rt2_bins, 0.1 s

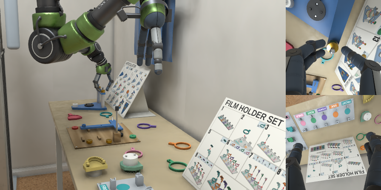R 301 -470 392, 0 1 -100, 14 99 1, 126, tips 0 -75 146, 12 74 147, -12 74 147. L 426 557 123, -3 -2 -100, 98 18 -4, 32, tips 0 25 145, 12 -24 146, -12 -24 146. Base. Camera 17 -1170 481, 35 91 -22, 94 -35 3

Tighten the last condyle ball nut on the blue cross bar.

0 128 128 128 128 128 128 0 128 128 128 128 128 128 128 128 128 128 128 127 128 128 138 190 128 128 128 128 128 128 128 128 128 128 128 128
